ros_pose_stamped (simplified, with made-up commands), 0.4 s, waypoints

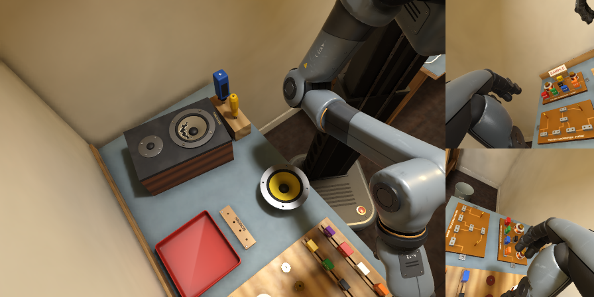R 481 -260 347, 0 0 -100, 100 6 0, 64, tips 17 6 124, 27 87 125, 6 87 125, -16 88 121. L 515 77 348, 27 -22 -94, -75 55 -35, 96, tips 17 13 122, 29 -106 123, 6 -107 125, -18 -107 121. Base. Camera 487 -519 928, -48 -2 -87, 11 99 -9
right_pose: {position: {x: 0.4807, y: -0.2600, z: 0.3469}, orientation: {x: 0.685, y: 0.728, z: 0.000, w: 0.003}}
right_gripper: {position: 0.0643}
right_thumb: {thumb_x: 0.0170, thumb_y: 0.0062, thumb_z: 0.1238}
right_index: {index_x: 0.0272, index_y: 0.0867, index_z: 0.1248}
right_middle: {middle_x: 0.0056, middle_y: 0.0873, middle_z: 0.1246}
right_ring: {ring_x: -0.0163, ring_y: 0.0878, ring_z: 0.1212}
left_pose: {position: {x: 0.5148, y: 0.0768, z: 0.3479}, orientation: {x: -0.443, y: 0.879, z: -0.163, w: 0.072}}
left_gripper: {position: 0.0960}
left_thumb: {thumb_x: 0.0169, thumb_y: 0.0127, thumb_z: 0.1220}
left_index: {index_x: 0.0291, index_y: -0.1060, index_z: 0.1235}
left_middle: {middle_x: 0.0056, middle_y: -0.1069, middle_z: 0.1246}
left_ring: {ring_x: -0.0180, ring_y: -0.1070, ring_z: 0.1210}
base: {forward: 0.0000, left: 0.0000, turn_left: 0.000}

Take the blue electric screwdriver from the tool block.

right_pose: {position: {x: 0.4818, y: -0.2607, z: 0.3462}, orientation: {x: 0.685, y: 0.728, z: 0.000, w: 0.002}}
right_gripper: {position: 0.0647}
right_thumb: {thumb_x: 0.0171, thumb_y: 0.0059, thumb_z: 0.1238}
right_index: {index_x: 0.0272, index_y: 0.0862, index_z: 0.1248}
right_middle: {middle_x: 0.0056, middle_y: 0.0875, middle_z: 0.1246}
right_ring: {ring_x: -0.0166, ring_y: 0.0876, ring_z: 0.1212}
left_pose: {position: {x: 0.5160, y: 0.0767, z: 0.3473}, orientation: {x: -0.443, y: 0.879, z: -0.163, w: 0.071}}
left_thumb: {thumb_x: 0.0168, thumb_y: 0.0126, thumb_z: 0.1220}
base: {forward: 0.0000, left: 0.0000, turn_left: -0.199}
